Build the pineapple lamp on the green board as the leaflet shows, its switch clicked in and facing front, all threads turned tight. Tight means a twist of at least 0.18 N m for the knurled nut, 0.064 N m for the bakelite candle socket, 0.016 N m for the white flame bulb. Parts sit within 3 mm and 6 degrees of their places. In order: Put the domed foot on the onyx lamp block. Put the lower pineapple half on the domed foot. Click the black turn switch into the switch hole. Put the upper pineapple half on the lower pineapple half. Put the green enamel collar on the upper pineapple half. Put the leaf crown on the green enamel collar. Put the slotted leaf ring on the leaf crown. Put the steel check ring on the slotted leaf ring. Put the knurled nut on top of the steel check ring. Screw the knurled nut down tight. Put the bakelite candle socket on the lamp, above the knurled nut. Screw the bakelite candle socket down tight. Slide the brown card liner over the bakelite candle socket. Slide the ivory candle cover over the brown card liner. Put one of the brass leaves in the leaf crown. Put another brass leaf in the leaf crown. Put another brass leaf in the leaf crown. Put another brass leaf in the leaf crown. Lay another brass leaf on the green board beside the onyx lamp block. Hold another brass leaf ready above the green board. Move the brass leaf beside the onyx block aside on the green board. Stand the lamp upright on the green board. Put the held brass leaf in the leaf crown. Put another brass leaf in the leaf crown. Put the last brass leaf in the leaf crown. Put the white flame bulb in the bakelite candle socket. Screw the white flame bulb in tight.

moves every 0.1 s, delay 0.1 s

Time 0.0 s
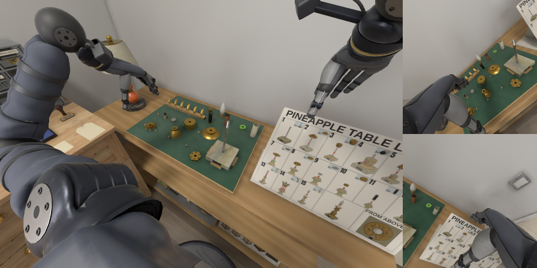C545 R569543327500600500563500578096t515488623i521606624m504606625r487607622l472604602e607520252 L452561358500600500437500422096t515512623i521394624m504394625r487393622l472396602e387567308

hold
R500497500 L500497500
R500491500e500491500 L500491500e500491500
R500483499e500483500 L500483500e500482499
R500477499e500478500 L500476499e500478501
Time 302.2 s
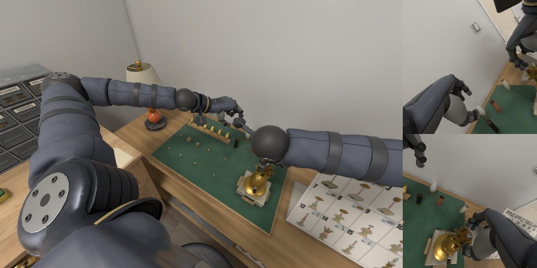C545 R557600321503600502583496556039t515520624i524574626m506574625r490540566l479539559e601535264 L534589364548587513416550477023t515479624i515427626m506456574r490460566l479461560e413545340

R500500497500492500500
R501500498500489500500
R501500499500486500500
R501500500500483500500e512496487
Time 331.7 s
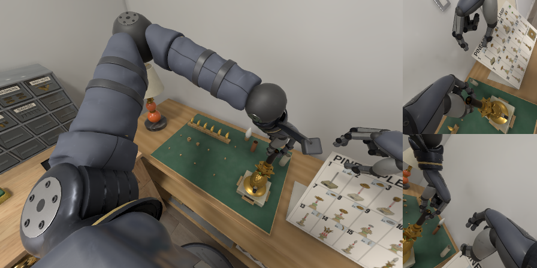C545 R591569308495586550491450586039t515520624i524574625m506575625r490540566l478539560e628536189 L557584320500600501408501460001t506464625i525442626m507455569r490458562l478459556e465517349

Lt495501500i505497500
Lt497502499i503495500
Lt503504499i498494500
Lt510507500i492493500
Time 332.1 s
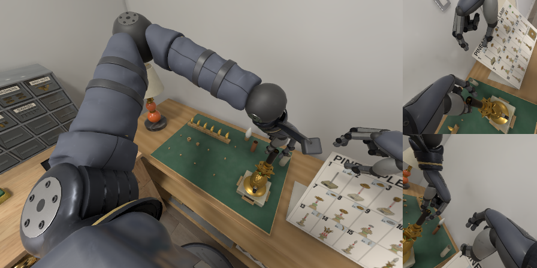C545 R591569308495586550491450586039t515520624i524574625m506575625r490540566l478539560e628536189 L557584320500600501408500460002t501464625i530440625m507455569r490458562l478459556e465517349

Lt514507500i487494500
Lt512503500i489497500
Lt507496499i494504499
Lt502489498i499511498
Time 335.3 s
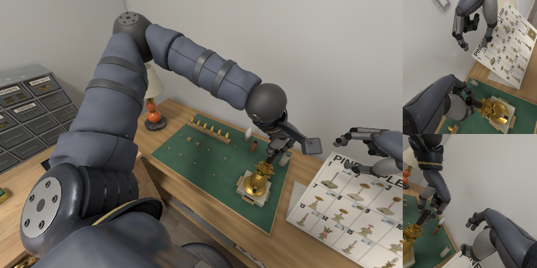C545 R591569308495586550491450586039t515520624i524574625m506575625r490540566l478539560e628536189 L557584320500600501408501460004t510467624i521439625m507455569r490458562l478459556e465517349

Lt503483497i500514496
Lt497497500i502502500
Lt496499500i503499500
Lt496501499i504497500
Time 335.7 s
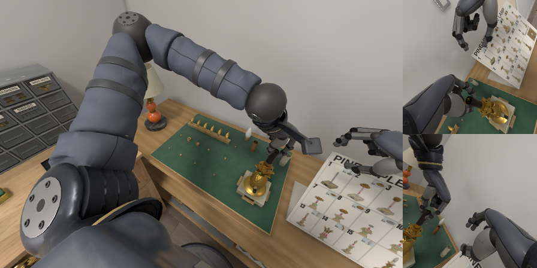C545 R591569308495586550491450586039t515520624i524574625m506575625r490540566l478539560e628536189 L557584320500600501408501460000t504464625i527442625m507455569r490458562l478459556e465517349

Lt498502499i502496500
Lt504505500i497494500
Lt511507500i490493500
Lt514506500i487494500
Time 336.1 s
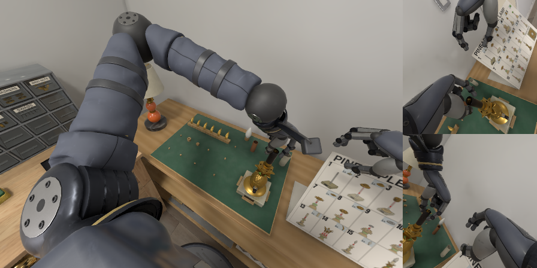C545 R591569308495586550491450586039t515520624i524574625m506575625r490540566l478539560e628536189 L557584320500600501408500460006t504467625i527437625m507455569r490458562l478459556e465517349

Lt511502500i490498500
Lt505495499i495506499
Lt502488498i500513498
Lt501485496i502515496
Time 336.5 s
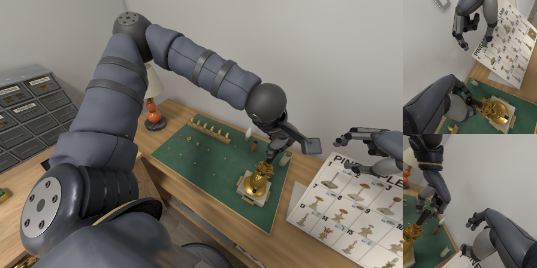C545 R591569308495586550491450586039t515520624i524574625m506575625r490540566l478539560e628536189 L557584320500600501408500460008t516469624i515436625m507455569r490458562l478459556e465517349

Lt498486496i502514496
Lt497487496i502514496
Lt497486496i503514496
Li504514496
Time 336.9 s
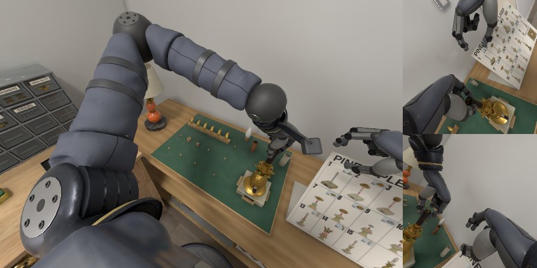C545 R591569308495586550491450586039t515520624i524574625m506575625r490540566l478539560e628536189 L557584320500600501408501460006t514467624i516438625m507455569r490458562l478459556e465517349

Lt498484496i504514495
Lt499483496i504515495
Li502515496
Lt501483497
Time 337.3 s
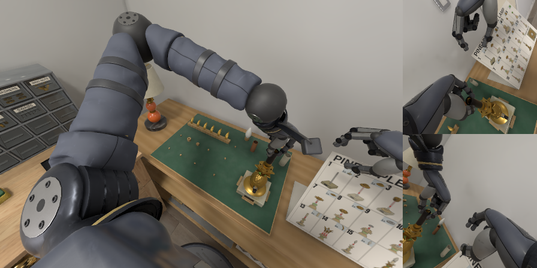C545 R591569308495586550491450586039t515520624i524574625m506575625r490540566l478539560e628536189 L557584320500600501408500460003t509466624i523440625m507455569r490458562l478459556e465517349

Li498514496
Lt496497500i503501500
L500501501t495500500i505498500
Li504497500
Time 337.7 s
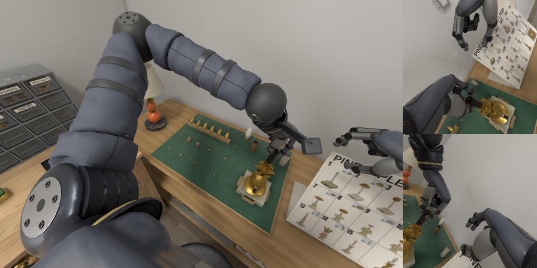C545 R591569308495586550491450586039t515520624i524574625m506575625r490540566l478539560e628536189 L557584320500600501408501460000t503464625i527442626m507455569r490458562l478459556e465517349

Lt501504500i500494500
Lt508506500i493493500
Lt513507500i488493500
Lt513505499i488496499
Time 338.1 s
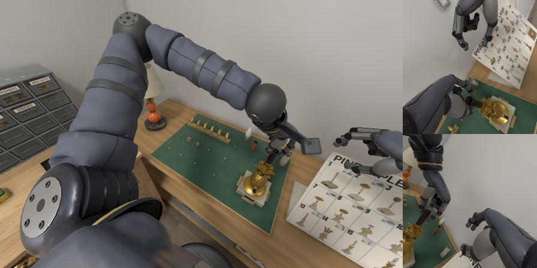C545 R591569308495586550491450586039t515520624i524574625m506575625r490540566l478539560e628536189 L557584320500600501408500460008t506468625i525435626m507455569r490458562l478459556e465517349

Lt508498499i493503499
Lt503490497i498510498
Lt501485496i501515497
Lt498486497i503515497
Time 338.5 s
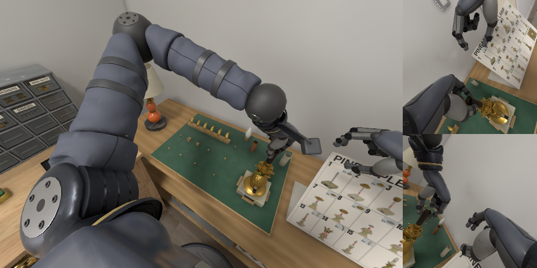C545 R591569308495586550491450586039t515520624i524574625m506575625r490540566l478539560e628536189 L557584320500600501408500460007t516468624i515436625m507455569r490458562l478459556e465517349

hold
Lt497487497i503514496
Lt498486496i503514495
Lt498485496i503514495
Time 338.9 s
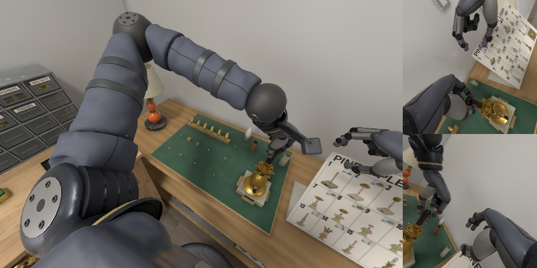C545 R591569308495586550491450586039t515520624i524574625m506575625r490540566l478539560e628536189 L557584320500600501408501460005t514467625i517438626m507455569r490458562l478459556e465517349

Lt498484496i503515495
Lt499483496i502514495
Lt501483497i501515496
hold
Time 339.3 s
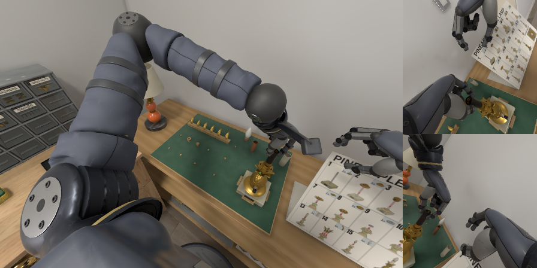C545 R591569308495586550491450586039t515520624i524574625m506575625r490540566l478539560e628536189 L557584320500600501408501460002t507465625i523440625m507455569r490458562l478459556e465517349

Lt497497500i503502500
Lt496499500i504499500
Lt496501500i505497500
Lt499502499i502496500
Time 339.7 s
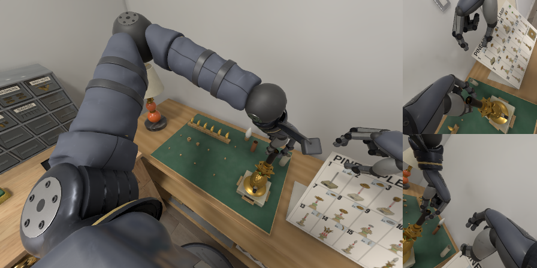C545 R591569308495586550491450586039t515520624i524574625m506575625r490540566l478539560e628536189 L557584320500600501408500460001t502464625i528442626m507455569r490458562l478459556e465517349

Lt505506500i495494500
Lt511507500i489493500
Lt514506500i487495500
Lt510501499i491500499
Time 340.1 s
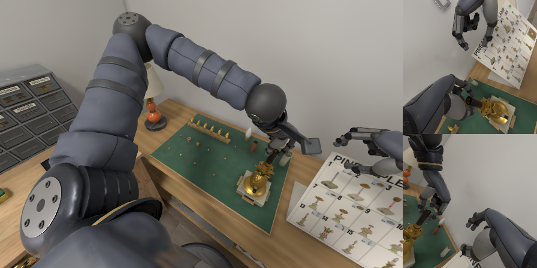C545 R591569308495586550491450586039t515520624i524574625m506575625r490540566l478539560e628536189 L557584320500600501408500460010t509469625i521434626m507455569r490458562l478459556e465517349

Lt506493498i497507498
Lt502487497i501514497
Lt501485497i502515497
Lt497487497
